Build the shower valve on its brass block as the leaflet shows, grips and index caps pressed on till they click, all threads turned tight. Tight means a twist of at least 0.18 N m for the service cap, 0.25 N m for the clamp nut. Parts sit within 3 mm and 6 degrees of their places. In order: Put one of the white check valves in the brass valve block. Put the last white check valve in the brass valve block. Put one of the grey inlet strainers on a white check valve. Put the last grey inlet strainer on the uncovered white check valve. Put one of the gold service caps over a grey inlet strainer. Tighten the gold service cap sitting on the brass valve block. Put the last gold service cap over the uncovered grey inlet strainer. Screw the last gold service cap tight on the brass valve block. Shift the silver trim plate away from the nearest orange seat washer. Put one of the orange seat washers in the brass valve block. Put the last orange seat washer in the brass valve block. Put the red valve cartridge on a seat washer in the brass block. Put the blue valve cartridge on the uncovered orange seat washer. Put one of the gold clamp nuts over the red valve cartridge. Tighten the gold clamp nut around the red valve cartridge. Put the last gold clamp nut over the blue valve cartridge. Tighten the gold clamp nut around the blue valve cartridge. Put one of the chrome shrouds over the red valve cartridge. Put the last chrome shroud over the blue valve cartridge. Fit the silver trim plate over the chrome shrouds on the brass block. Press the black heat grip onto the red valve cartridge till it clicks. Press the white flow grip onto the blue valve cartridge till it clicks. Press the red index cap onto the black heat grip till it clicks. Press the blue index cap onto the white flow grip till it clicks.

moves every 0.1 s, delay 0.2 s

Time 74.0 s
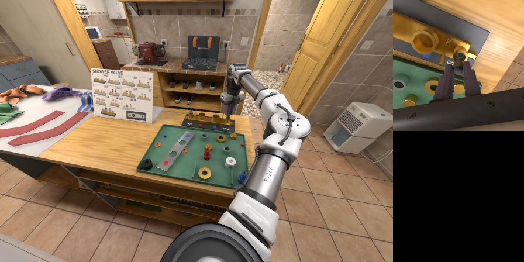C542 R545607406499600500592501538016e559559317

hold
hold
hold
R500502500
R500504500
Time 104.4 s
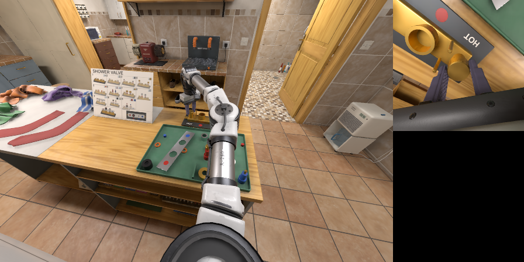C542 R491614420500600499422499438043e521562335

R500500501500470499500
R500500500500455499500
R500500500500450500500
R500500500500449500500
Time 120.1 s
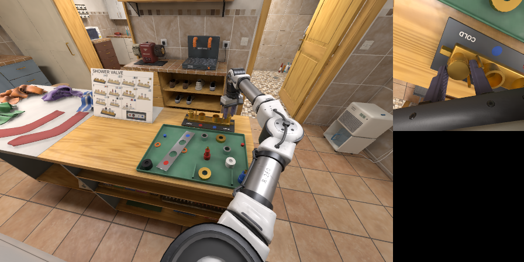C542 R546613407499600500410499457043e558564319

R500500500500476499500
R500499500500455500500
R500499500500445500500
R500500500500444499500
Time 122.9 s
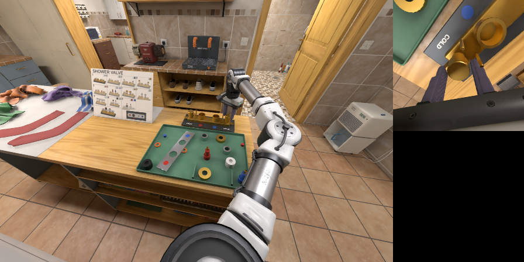C542 R546613407500600500425500566040e558567319

R500501500499466500500
R500500500500487500500
R500500500
R500500500500500500500
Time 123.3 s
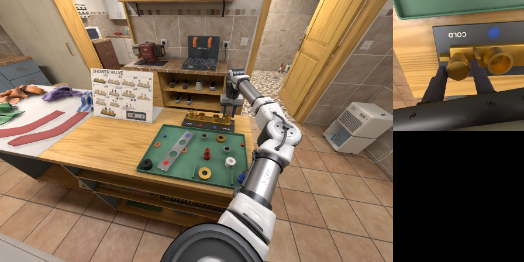C542 R546613407500600500400500502040e558567319

hold
hold
R500500500500500500460
hold
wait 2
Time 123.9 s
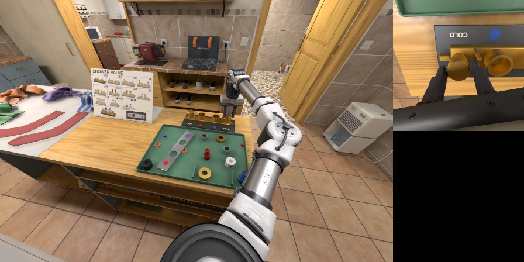C542 R546613407500600500400500500040e558567319

hold
hold
R500500500500504500500
R500500500500523500500
R499500500500544500500
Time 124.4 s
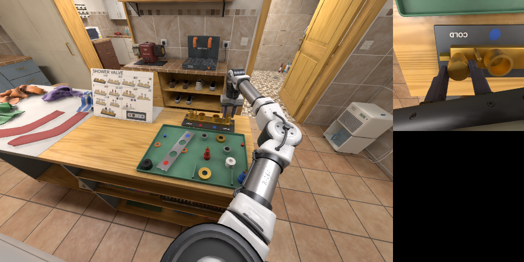C542 R546613407500600500400500500034e558567319

R499500500501555501500
R499500500501557501500e501503500
R499500500501557501500
R499500500501557501500
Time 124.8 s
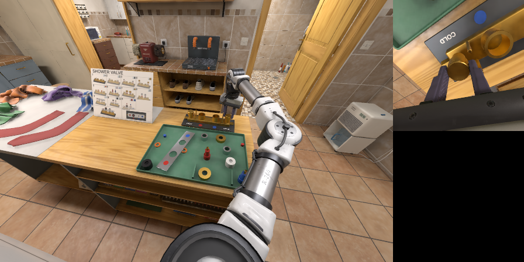C542 R546613407500600500419500559034e558567319

R499500500501557501500
R499500501502557501500
R499500501502557501500
R499500501502557501500
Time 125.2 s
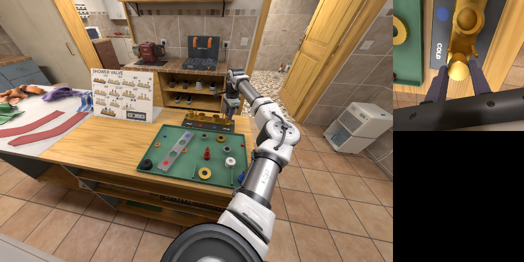C542 R546613407501600499490501599034e558567319

R499500501502557501500
R500500501502557501500
R500500501502557500500
R500500501502557500500
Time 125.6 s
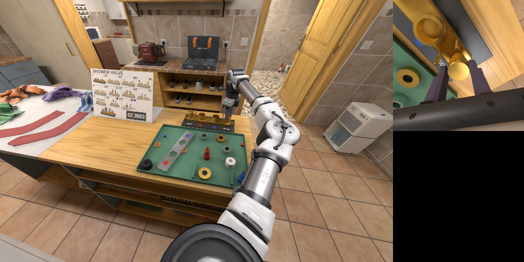C542 R546613407500600499567501574034e558567319

R500500501501557500500
R500500501501557500500
R500500501501557500500
R500500501501557500500
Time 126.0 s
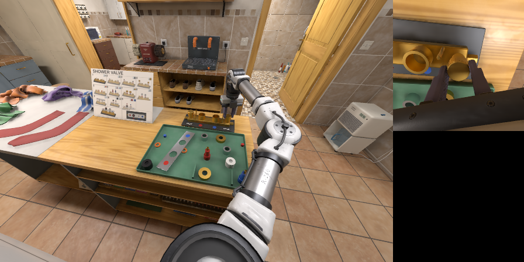C542 R546613407500600499600500500034e558566319

R500500501501557500500e501502498
R500500501501557500500
R500500500501557501500
R500500500502557501500
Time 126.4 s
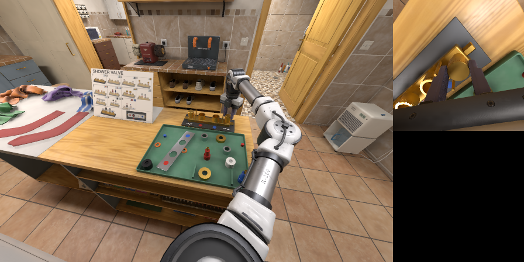C542 R546613407500600499568499426034e558566319

R500500500502557500500
R500500500501557501500
R500500500501557501500
R500500500501557501500
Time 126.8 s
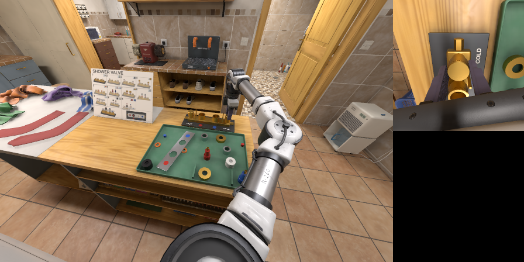C542 R546613407500600499491499400034e558566319

R500500500501557500500
R500500500501553500500
R500500500501534500500
R500500500501513500500
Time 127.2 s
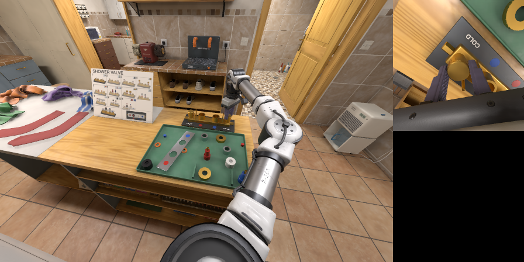C542 R546613407500600499421499439034e558565319

hold
hold
R500500500501500500510
R500500500501500500506
hold
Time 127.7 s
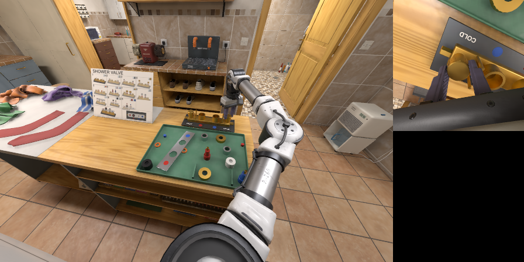C542 R546613407500600500410499457034e558565318

R500500500500500499500
hold
hold
R500500500500496500500
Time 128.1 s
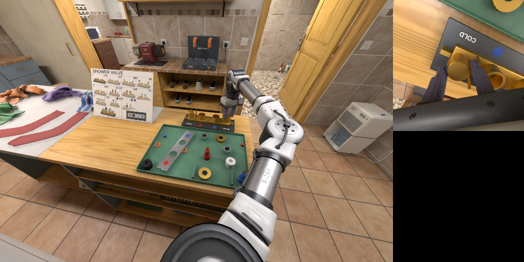C542 R546613407500600500410500457040e558565318

R500500500500477500500
R500500501500456500500
R500500501499445499500
R499500500499443499500
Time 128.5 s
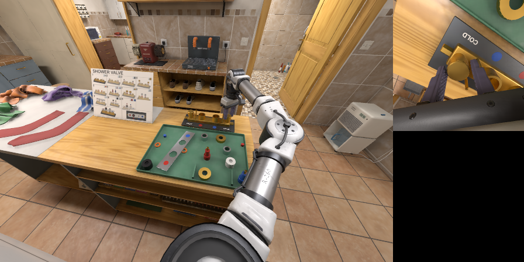C542 R546613407500600500422500438040e558565318

R499500500499443499500
R500500500500443500500
R500500500500443500500
R501500500500443499500
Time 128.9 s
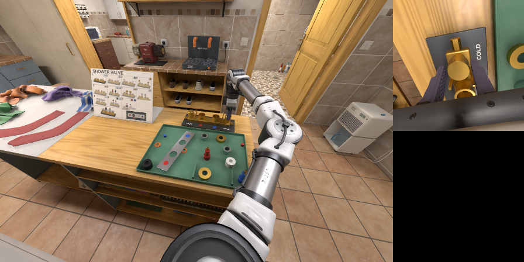C542 R546613407500600500493500400040e558565319

R500499500499443499500
R500499500499443499500e499503501
R500500500500443499500
R500501500500443500500
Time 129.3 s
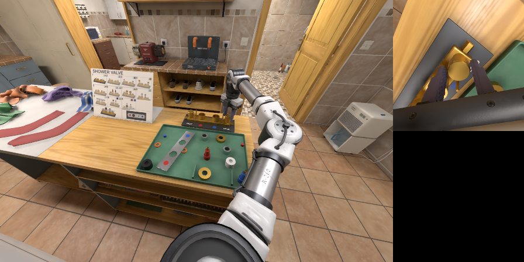C542 R546613407500600500569500428040e558566319

R500500500499443500500
R500500500499443499500
R500500500500443499500
R500500500500443500500
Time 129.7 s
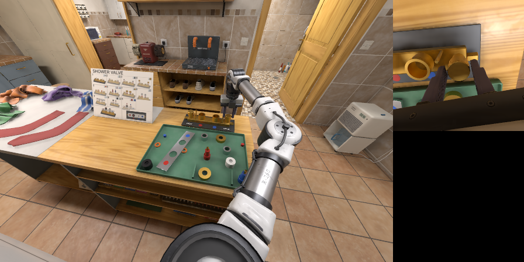C542 R546613407500600500600500503040e558567319

R500500500499443500500
R500500500499443499500
R500500500500443499500
R500500500500443499500
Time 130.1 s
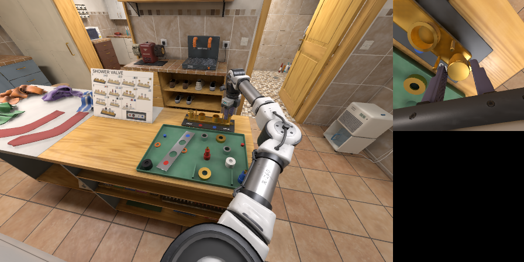C542 R546613407500600500565500576040e558567319

R500500500499443500500
R500500500499443500500
R500500500500444499500
R500500500500443499500
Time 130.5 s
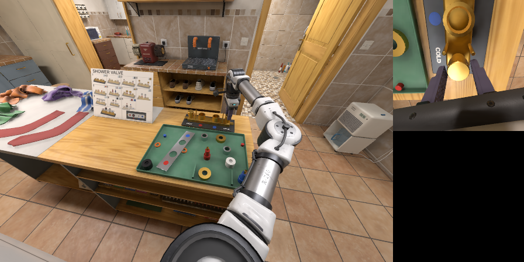C542 R546613407500600500487500599040e558567319

R500500500499443499500
R500500500499443499500
R500500500499443499500
R500500500499447500500
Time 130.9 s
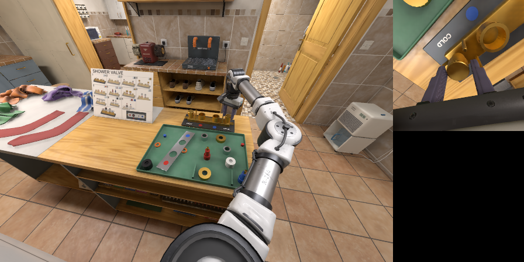C542 R546613407500600500418500557040e558567319

R500500500500466500500
hold
hold
hold
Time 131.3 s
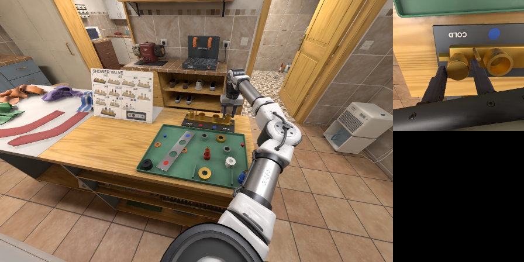C542 R546613407500600500400500500040e558567319

R500501500500500500460
hold
R500500500
hold
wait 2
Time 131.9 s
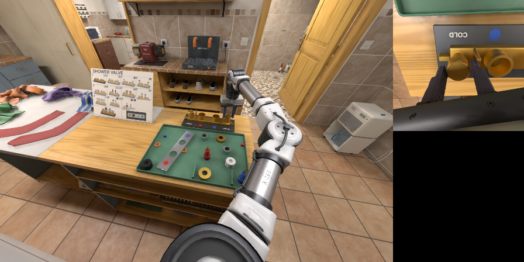C542 R546613407500600500400500500040e559567319

hold
hold
R500500500500504500500
R500500500500523500500
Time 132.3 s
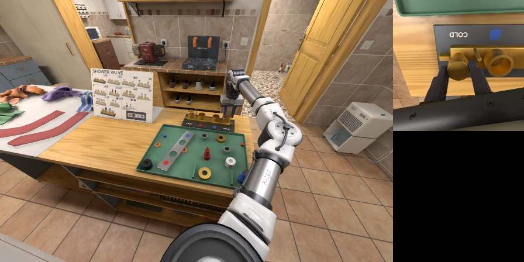C542 R546613407500600500400500500035e559567319

R500500500500544501500e499503502
R499500500500555501500
R499500500501557501500
R499500500501557501500
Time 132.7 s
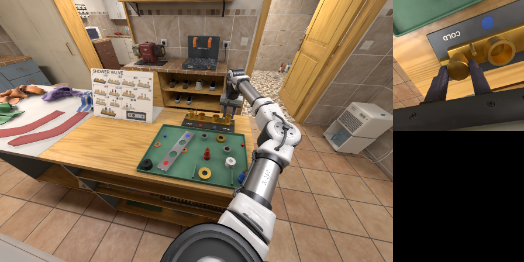C542 R546613407501600500409501541034e558567319

R499500500501557501500
R499500500502557502500
R499500500502557501500
R499500500502557501500
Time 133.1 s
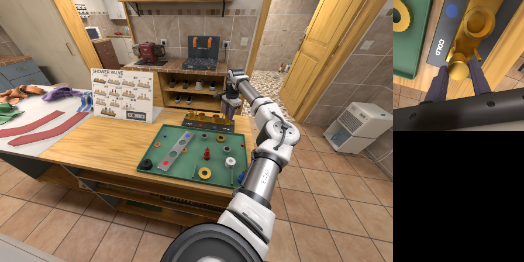C542 R546613407501600499470501595034e558567319

R499500501502557501500
R500500501502556501500
R500500501502556501500
R500500501501557500500
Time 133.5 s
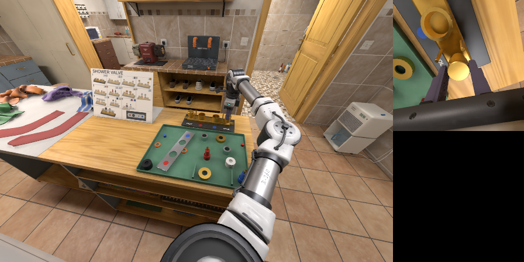C542 R546613407500600499550501587034e558567319

R500500501501557500500
R499500501501557500500
R500500501501557500500e501501498
R500500501501557500500
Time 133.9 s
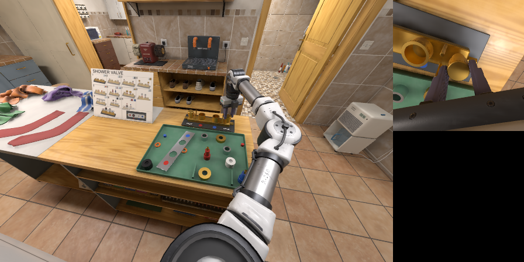C542 R546613407500600499598500522034e558566319

R500500501501557500500
R500500501501557500500
R500500501502557500500
R500500501502557501500
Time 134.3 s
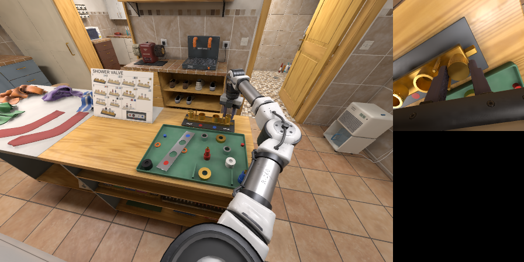C542 R546613407500600499582499442034e558566319

R500500501502557501500
R500500501501557501500
R500500501501557501500e501501498
R500500500502557501500
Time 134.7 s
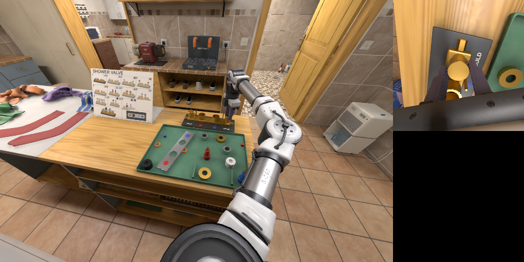C542 R546614407500600499512499401034e558566319

R500500500502557500500
R500500500501557500500
R500500500501554500500
R500500500501534500500
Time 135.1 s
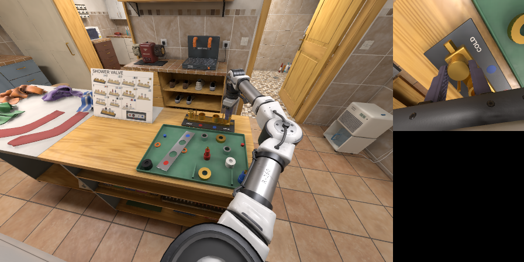C542 R546614407500600499435499424034e558565319

R500500500501513500500
hold
hold
R500500500500500500510
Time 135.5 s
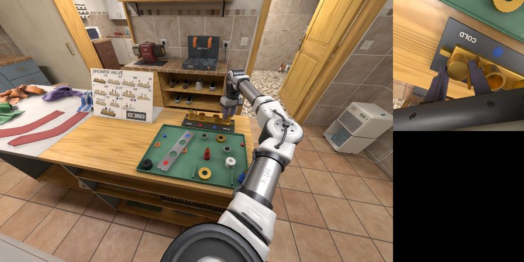C542 R546614407500600500410500457034e558565319

R500500500500500500506
hold
hold
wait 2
R500500500500496500500
